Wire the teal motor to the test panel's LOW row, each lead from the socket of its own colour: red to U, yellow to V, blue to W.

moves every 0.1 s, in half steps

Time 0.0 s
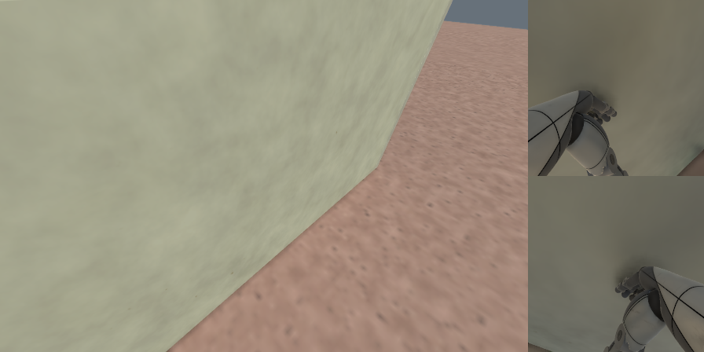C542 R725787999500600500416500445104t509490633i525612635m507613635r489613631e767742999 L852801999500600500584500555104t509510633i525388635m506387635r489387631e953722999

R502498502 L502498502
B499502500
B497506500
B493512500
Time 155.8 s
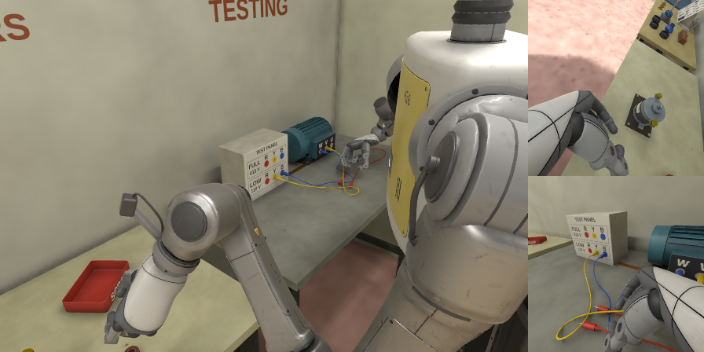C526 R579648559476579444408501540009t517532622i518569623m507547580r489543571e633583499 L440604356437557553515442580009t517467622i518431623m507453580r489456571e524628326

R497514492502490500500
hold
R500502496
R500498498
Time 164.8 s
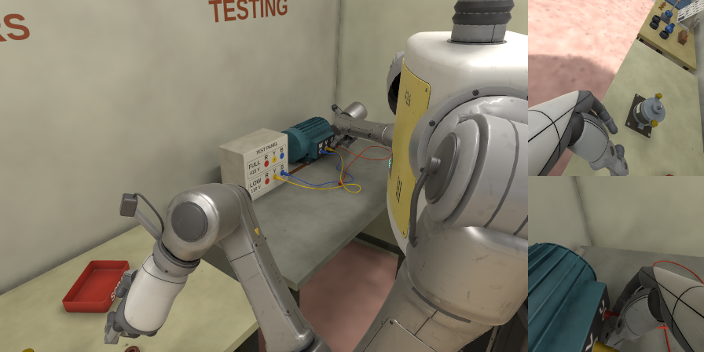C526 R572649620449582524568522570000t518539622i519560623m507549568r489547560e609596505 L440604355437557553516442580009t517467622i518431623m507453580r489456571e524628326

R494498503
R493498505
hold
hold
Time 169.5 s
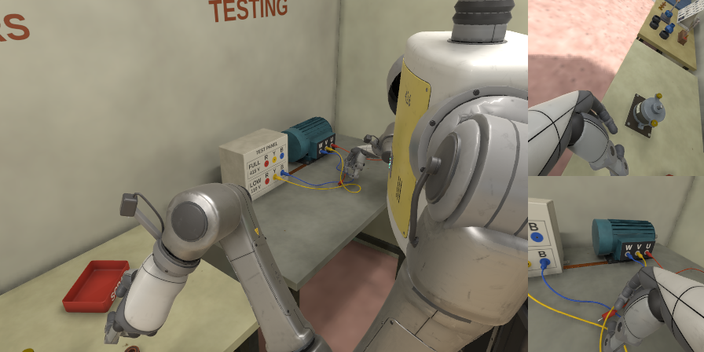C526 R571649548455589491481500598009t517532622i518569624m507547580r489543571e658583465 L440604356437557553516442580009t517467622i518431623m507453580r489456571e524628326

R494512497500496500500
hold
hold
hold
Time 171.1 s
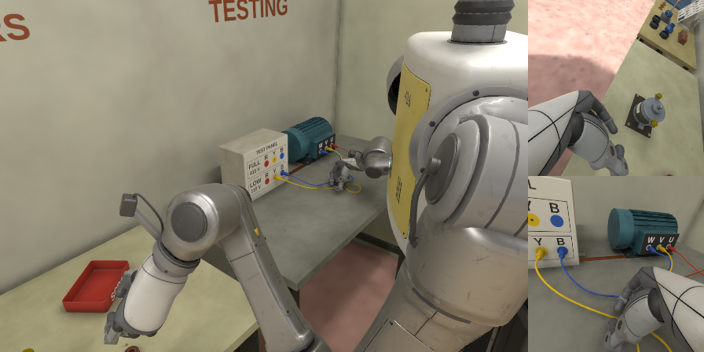C526 R558659546456589490478499598004t517536622i519566624m507547581r489543571e649595466 L440604355437557553515442580009t517467622i518431623m507453580r489456571e524628326

hold
R502502498t500502500i500498500
Rt501505500i501495500
R502502498i501495500
Rt501505500i501494500
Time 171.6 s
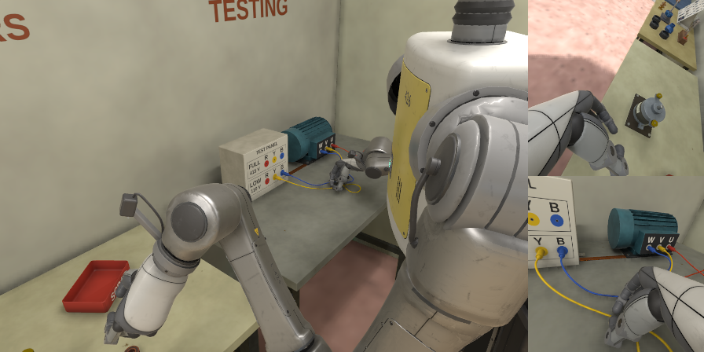C526 R558659546456589491478499598000t518540622i520561624m507547581r489543571e649595466 L440604355437557553515442580009t517467622i518431623m507453580r489456571e524628326

R502502498t501505500i500494500
Rt501505500i500495499
Rt501505500i501495499
Rt501505500i501495498
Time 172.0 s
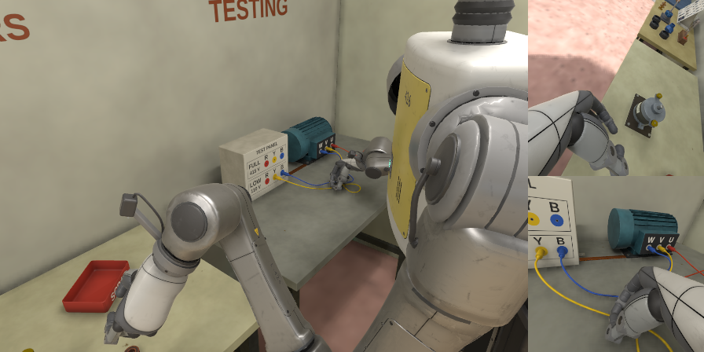C526 R558659546456589491478499598000t519545623i520557625m507547581r489543571e649595466 L440604355437557553516442580009t517467622i518431623m507453580r489456571e524628326

Rt501506500
Rt500504498m500500499
R502500498t501509496i501491495m500500497r500501498
R498488500t501513494i502486492m500500496r500500497
R494476499t502514493r500500497
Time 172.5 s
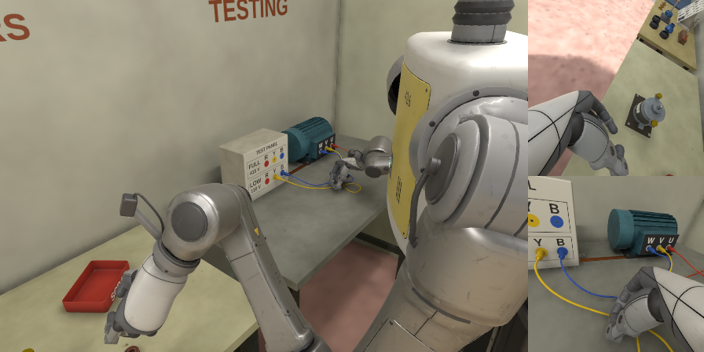C526 R558658546456589490478499598000t519546623i521557625m507547577r489543569e649595467 L440604356437557553516442580009t517467622i518431623m507453580r489456571e524628326

R492468501t502514494m500500497r500500497
R494466501t502514493m500500497r500500497
R496472500t502514494i500486492m500500497r500500497
R496480498t502514494m500500497r500501497
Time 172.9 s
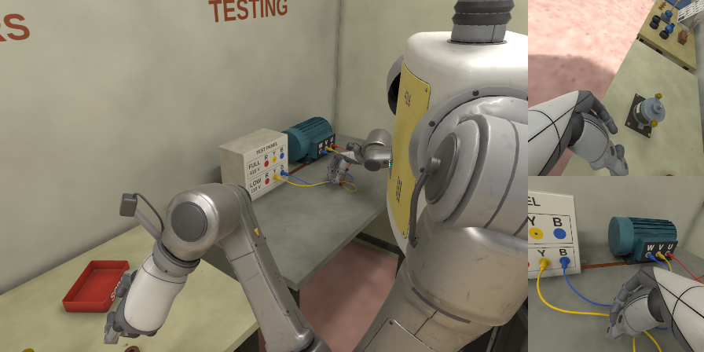C526 R557652546456589490478500598000t519546623i521556625m507547574r489543566e650592469 L440604355437557553516442580009t517467622i518431623m507453580r489456571e524628326

Rt502514493m500500497r500501497
Rt502514493m500500497r500501497
Rt502514493m500500497r500501497
Rt502515493m500500497
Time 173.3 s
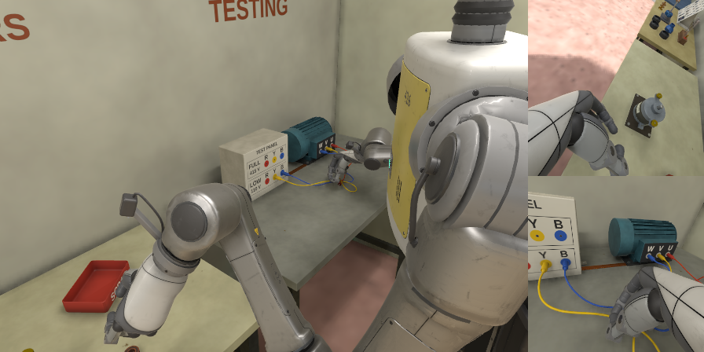C526 R556652546455589490478500598000t519545623i519556625m507547570r489545562e650592469 L440604355437557553516442580009t517467622i518431623m507453580r489456571e524628326

R500494500t502515493m500501498r500501498
R489482509t502515493m500501498r500501499
R475468519t502515493m500501499r500501499
R459464535500504500500t502515493
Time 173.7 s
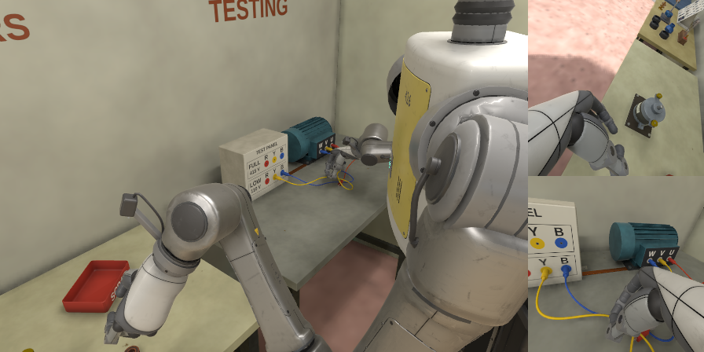C526 R553648549455589490478500598000t519545623i519556625m507548568r489546560e649591472 L440604355437557553516442580009t517467622i518431623m507453580r489456571e524628326

R447468550500510500500t502515493
R442486563500516500500t502515493
R445504570500518498500t502515493
R452522563500516498500t502515493
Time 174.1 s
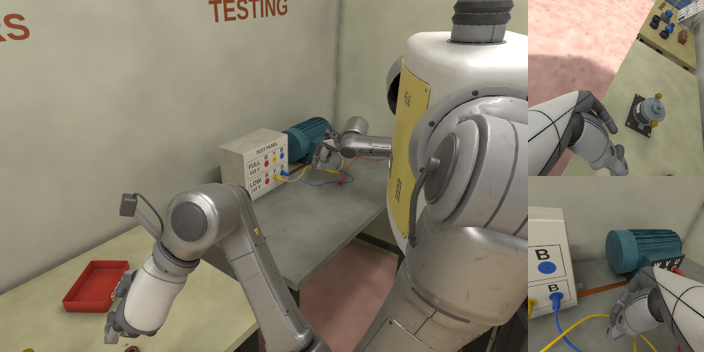C526 R541646563455589494488501599000t519545623i519556625m507548568r489546560e637597482 L440604356437557553515442580009t517467622i518431623m507453580r489456571e524628326

R462532550502514500500t502515493
R476538531502508500500t502515493
R486540518t502515493e467520506
R493532511t502515493
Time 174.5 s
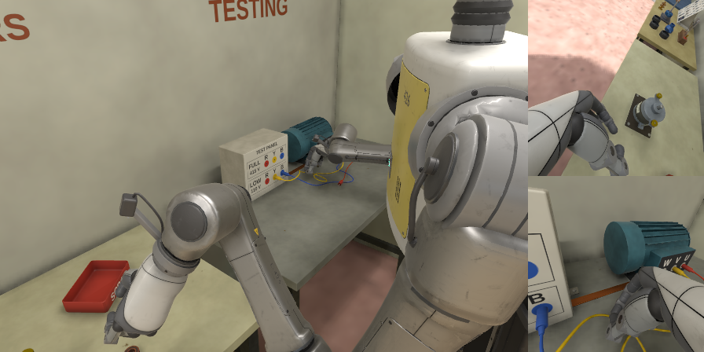C526 R536655569455589496493500600000t519545623i519556625m507548568r489546560e627603485 L440604355437557553516442580009t517467622i518431623m507453580r489456571e524628326

R495522507t502515493
R500510502t502515493
Rt502515493
R502498498t502515493
Rt502515493
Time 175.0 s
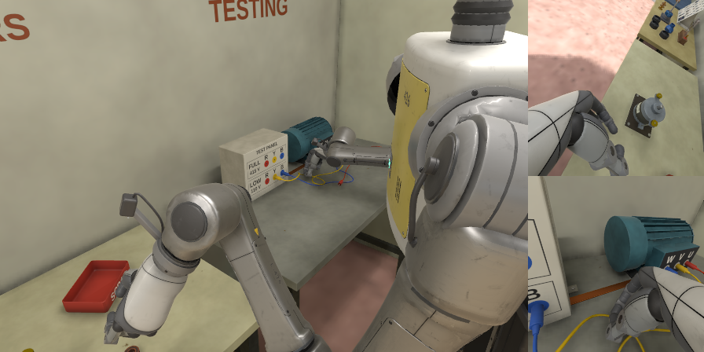C526 R536657570455589497493500600000t519545623i519556625m507548568r489546560e625605485 L440604355437557553515442580009t517467622i518431623m507453580r489456571e524628326

Rt502514493i503487492
Rt501508495i502493494m500500502r500499502
Rt499497498i500504498m500500505r500499506
Rt498489500i498512499m500497509r500496508
Rt498487500i498513500m500499509r500497508
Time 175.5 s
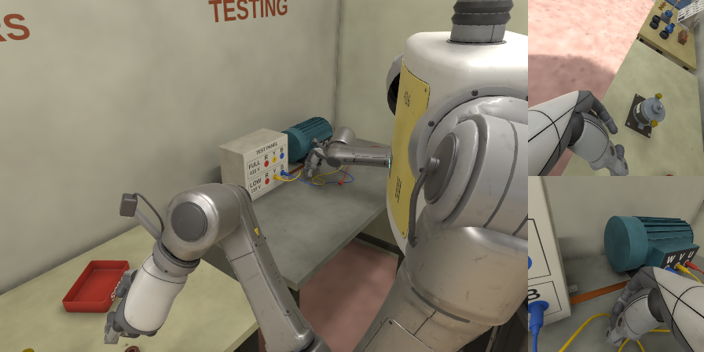C526 R536657570455589497493500600000t518542622i519560623m507547573r489544566e625605485 L440604355437557553515442580009t517467622i518431623m507453580r489456571e524628326

Rt498490500r500499506
Rt499496500i499503501m500501504
hold
Ri500499500
Rt500501500
R502494498
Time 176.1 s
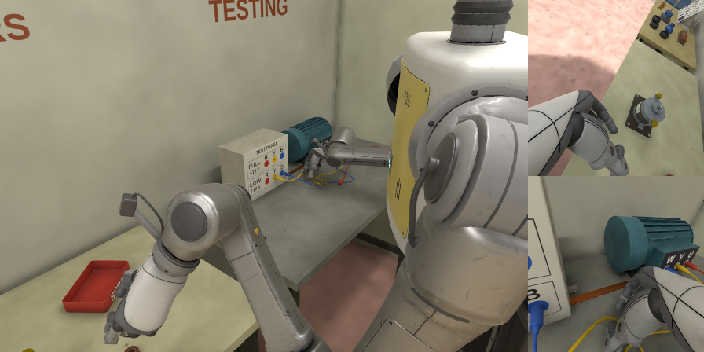C526 R536657570455589497493500600009t517533622i518568624m507547580r489543571e625605485 L440604355437557553516442580009t517467622i518431623m507453580r489456571e524628326

R504484497498498500500
R507470493496494498500
R515456492493488495500
R525446491491482493500
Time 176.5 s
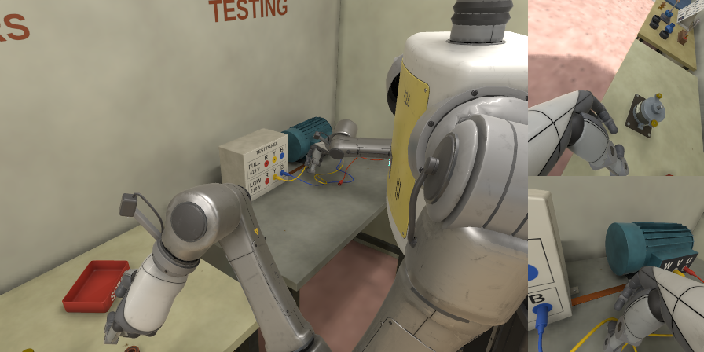C526 R537652569457590493489503599008t517533622i518568624m507547580r489543571e628599489 L440604356437557553516442580009t517467622i518431623m507453580r489456571e524628326

R539452495487476490500
R549466498483470488500
R556478501482468486500
R558486503480468485500
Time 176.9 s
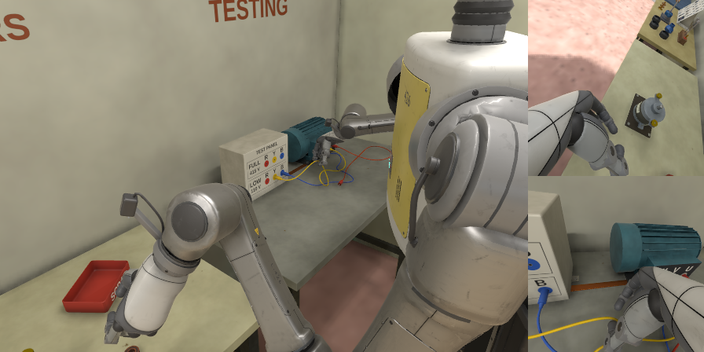C526 R548645568469591473469517593008t517533622i518568624m507547580r489543571e637577500 L440604356437557553516442580009t517467622i518431623m507453580r489456571e524628326

R560490505482468486500
R560490505482468486500
R558492505483468488500
R556494503485466494500
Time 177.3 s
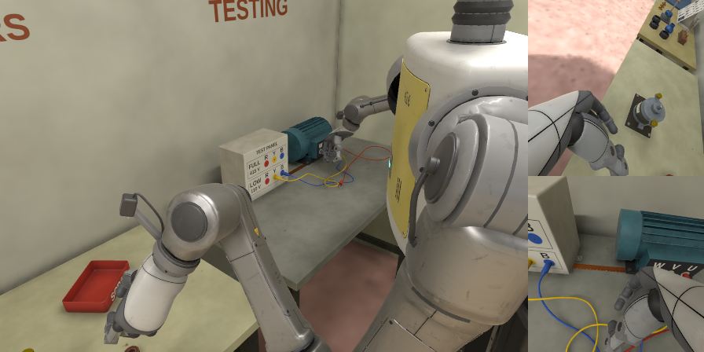C526 R561644569485589457451531581008t517533622i518568624m507547580r489543571e637559509 L440604355437557553516442580009t517467622i518431623m507453580r489456571e524628326

R551500498487466504500
R539504493492468513500
R530510488499470522500
R522514487503474529500
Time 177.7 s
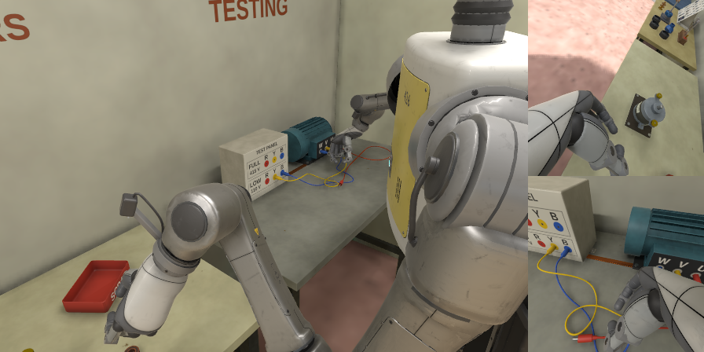C526 R568645568487586451433529568008t517533622i518568624m507547580r489543571e637563507 L440604356437557553516442580009t517467622i518431623m507453580r489456571e524628326

R518516488502476531500
R513516490503478529500
R513514490503480527500
R513510490501482524500
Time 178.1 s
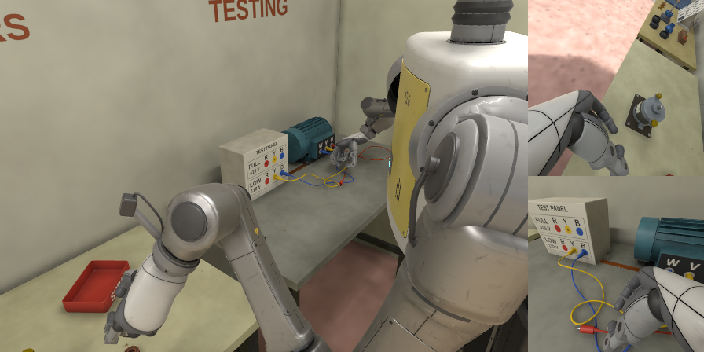C526 R570648566477583450419512557008t517533622i518568624m507547580r489543571e636574503 L440604356437557553515442580009t517467622i518431623m507453580r489456571e524628326

R511508491500486518500
R507506493500488514500
R505504493501492512500
R505502495501494510500
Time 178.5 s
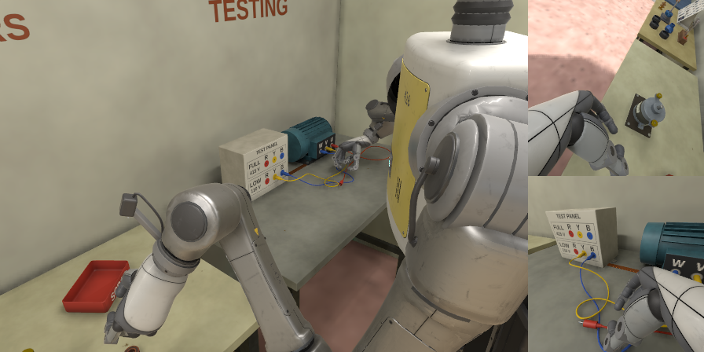C526 R572650564471580448413501549008t517533622i518568624m507547580r489543571e632580502 L440604356437557553516442580009t517467622i518431623m507453580r489456571e524628326

hold
R502498498
hold
hold
R491504475500494500500
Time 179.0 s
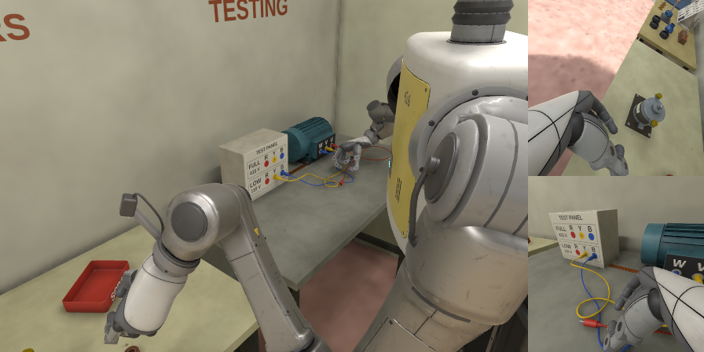C526 R572650564471580447412500548008t517533622i518568624m507547580r489543571e631581502 L440604355437557553515442580009t517467622i518431623m507453580r489456571e524628326

R482512453500488500500
R480522447500488500500
R485528458500492500500e501512490
R491528475
